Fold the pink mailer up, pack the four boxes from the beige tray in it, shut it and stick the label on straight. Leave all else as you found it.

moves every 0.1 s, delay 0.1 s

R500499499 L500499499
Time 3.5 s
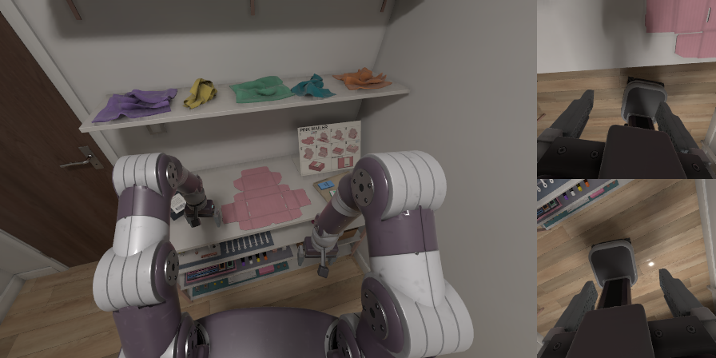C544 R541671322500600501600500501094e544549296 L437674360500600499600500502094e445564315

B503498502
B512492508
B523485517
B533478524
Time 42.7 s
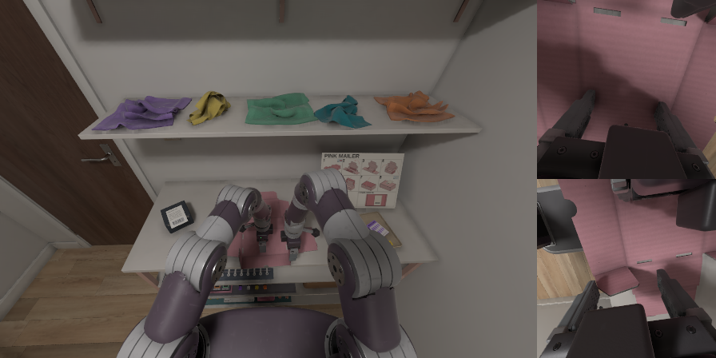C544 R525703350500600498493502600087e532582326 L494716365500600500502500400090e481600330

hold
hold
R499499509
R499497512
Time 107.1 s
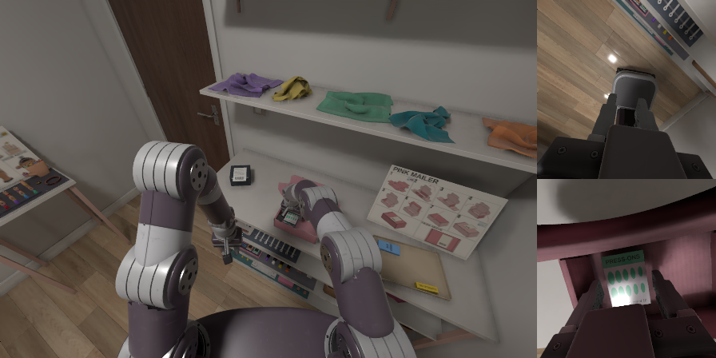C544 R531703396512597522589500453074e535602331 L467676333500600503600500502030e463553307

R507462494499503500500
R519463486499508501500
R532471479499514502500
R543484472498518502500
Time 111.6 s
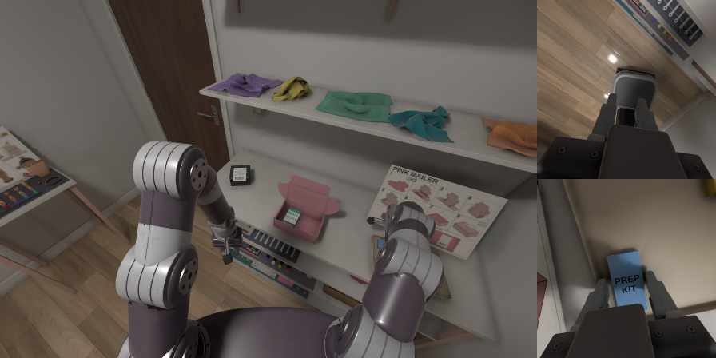C544 R639712357522597490460500408056e594612319 L467676333500600503600500502030e463553308

hold
R499499499501500500484
hold
R499498499500500500500
hold
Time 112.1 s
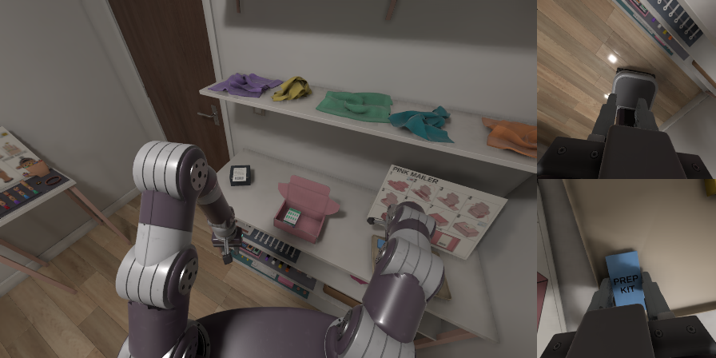C544 R639711357522597491460500408044e594612319 L467676333500600503600500502030e463553308

hold
R499499499500500500496
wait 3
R499489499
R499479499
R496469499500499500500
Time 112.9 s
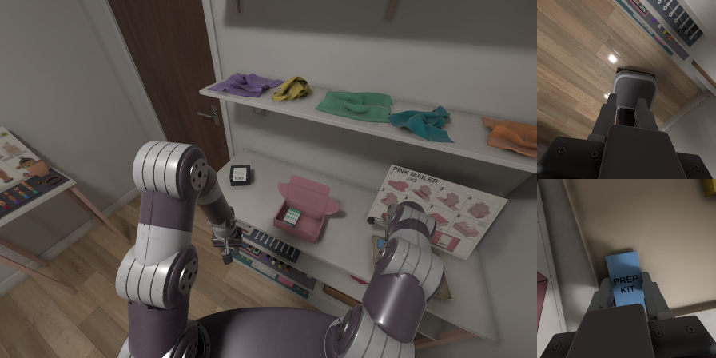C544 R639710357522597491460501408044e593610319 L467676333500600503600500502030e463553308

R490465499500496501500
R471473500499487502500
R451484502499479503500
R441491503499475504500
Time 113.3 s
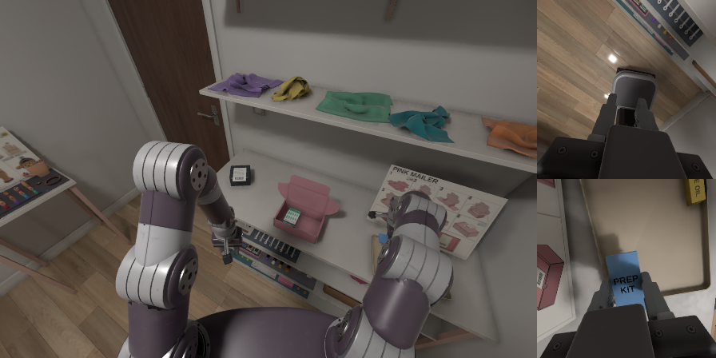C544 R633698357522597493469500405044e589597318 L467676333500600503600500502030e462553308

R439493503500474504500
R439493503500474504500
R439493504500473503500
R441494509500473502500
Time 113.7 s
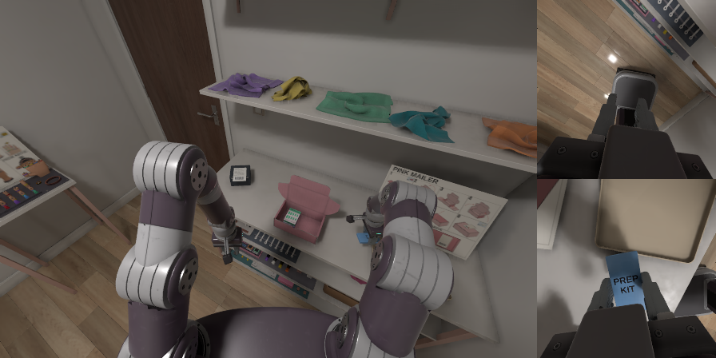C544 R608694359520598501507500400044e577585318 L467676333500600503600500502030e463553308

R442494515501473502500
R444494522501472501500
R446494528501472500500
R448494531502473500500
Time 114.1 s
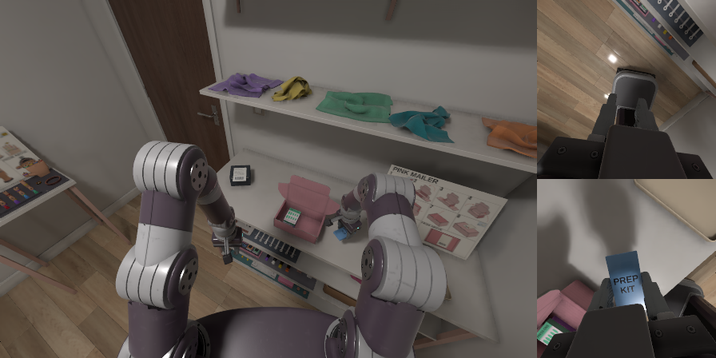C544 R583692366517598509547500412044e563580319 L467676333500600503600500502030e463553308

R449493533502473500500
R449493533502473499500
R451497531503474498500
R465516522502482498500
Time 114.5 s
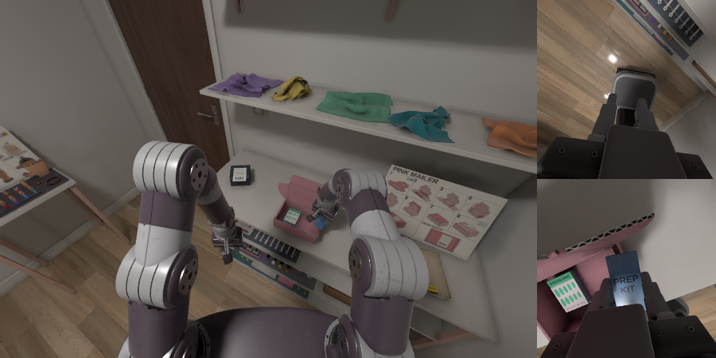C544 R558689381513597518581500441044e548582324 L467676333500600503600500502030e463553308

R481535512501490499500
R492540505
R498534501502498501500
R499525499
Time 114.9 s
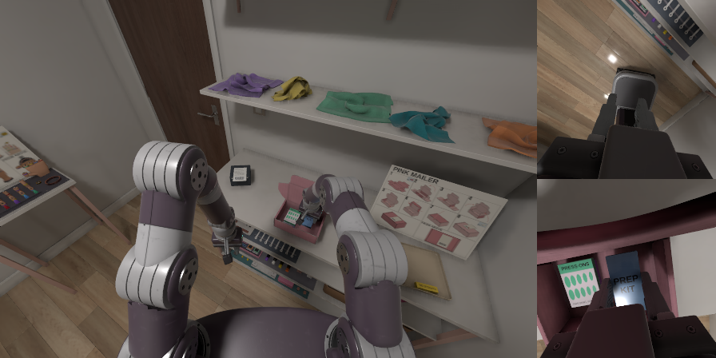C544 R550703386512597521588499453044e546595329 L467676333500600503600500502030e463553307

R499517498501500500500
R499512499
R500509499
R500504500
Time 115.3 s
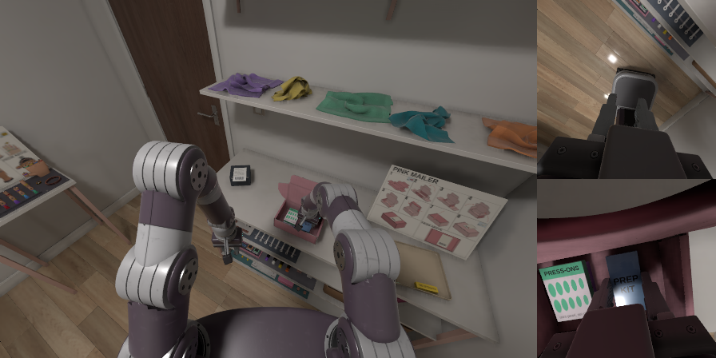C544 R550711386512597522588500453044e545601330 L467676333500600503600500502030e463553308

hold
hold
hold
hold
hold
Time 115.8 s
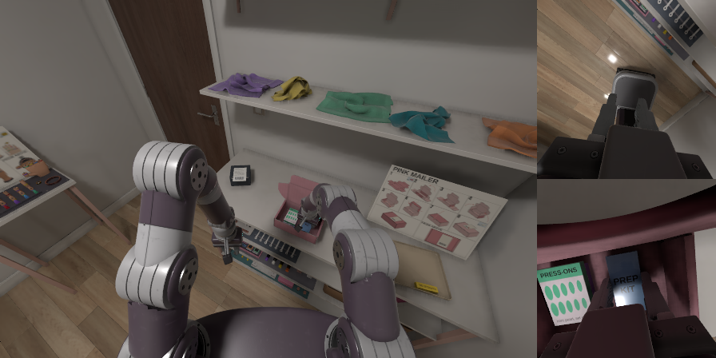C544 R550711386511597522588500453044e545601331 L467676333500600503600500502030e463553308

R500500499
hold
hold
hold
R500499499500500500513
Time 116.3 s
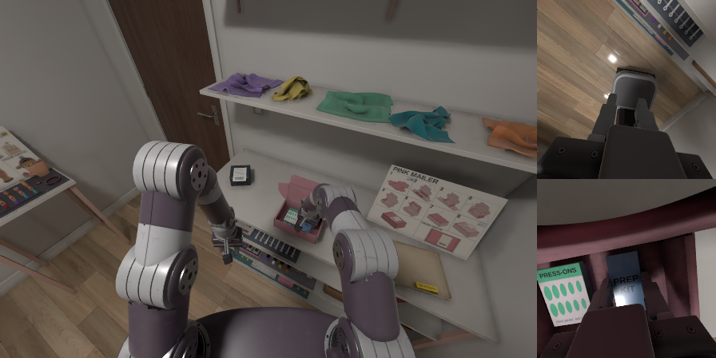C544 R550712386511597522588500453044e545601331 L467676333500600503600500502030e463553308

hold
hold
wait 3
R500493499
R500484499
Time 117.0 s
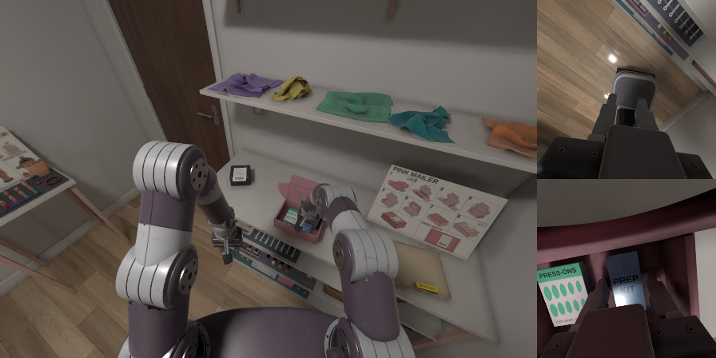C544 R550712386511597522588500453057e545600330 L467676333500600503600500502030e463553308

R500473498
R500462499
R507457495499502500500
R518457486499507501500
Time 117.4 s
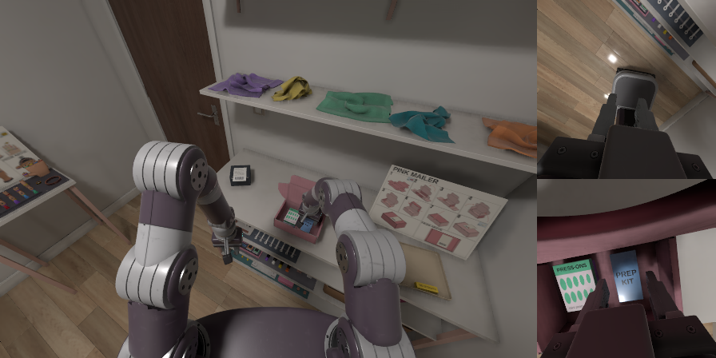C544 R550698386511597522588500453057e546588327 L467676333500600503600500502030e463553308

R532467477499512501500
R545482469498516502500
R552492464497519502500
R554495463498520501500
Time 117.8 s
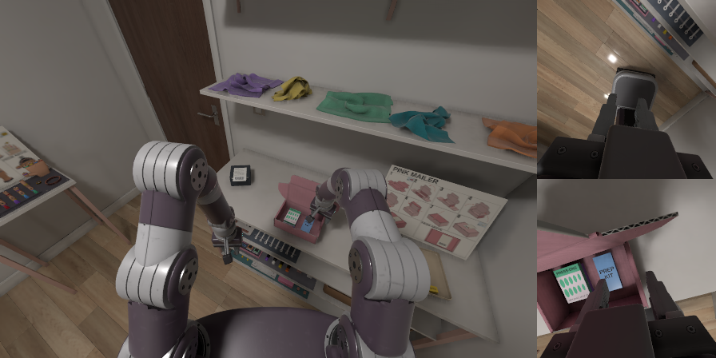C544 R566687376513597518577502437057e556577320 L467676333500600503600500502030e463553308

R554495463498520501500
R553494462498520501500
R553495462498520500500
R553497463498520499500
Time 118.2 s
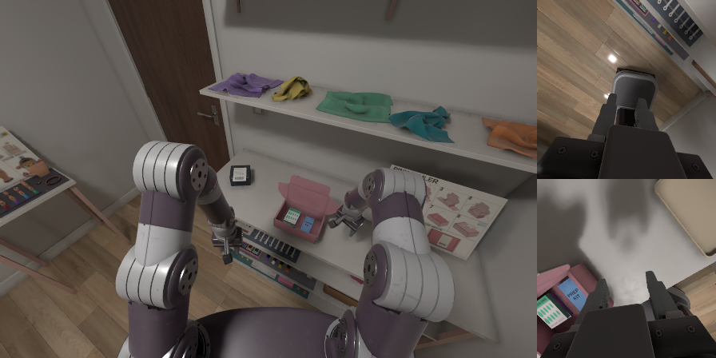C544 R590685360515598512555502417057e569572312 L467676333500600503600500502030e463553308

R554501463498520499500
R553505463499520499500
R553509463499520499500
R553512463499520498500
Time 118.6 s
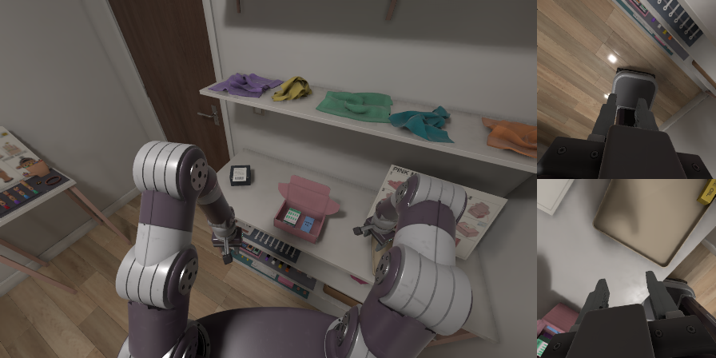C544 R613686345517598506528501404057e582574306 L467676333500600503600500502030e463553308

R552513463499520497500
R552513464499520497500
R551513465499519497500
R549513465500519497500
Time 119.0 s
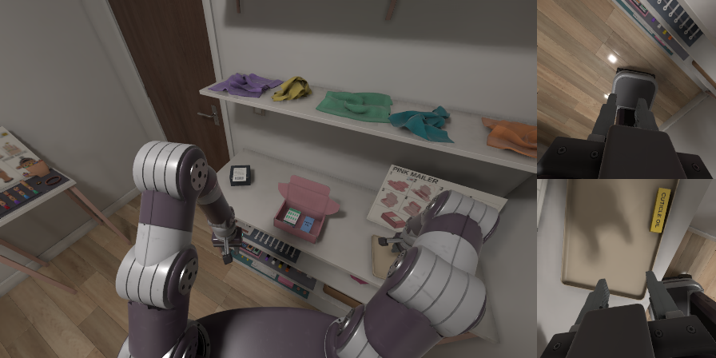C544 R636692330520598499498500400057e595581300 L467676333500600503600500502030e463553308

R543511469500517497500
R534508475500513497500
R525505481500510497500
R518503487500507498500
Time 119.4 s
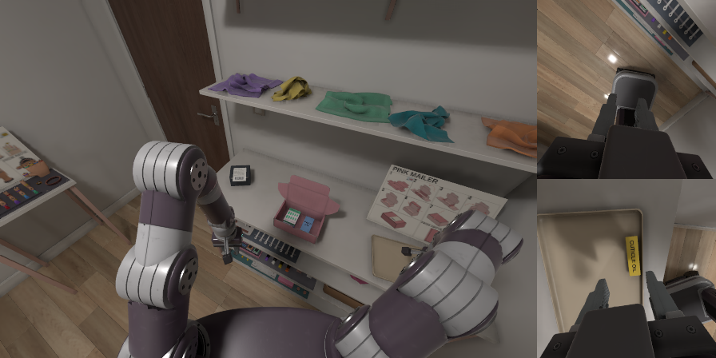C544 R652697319522598495478500402057e602587296 L467676333500600503600500502030e462553308

R511502492500504499500
R505501495
hold
R499499499500500499500
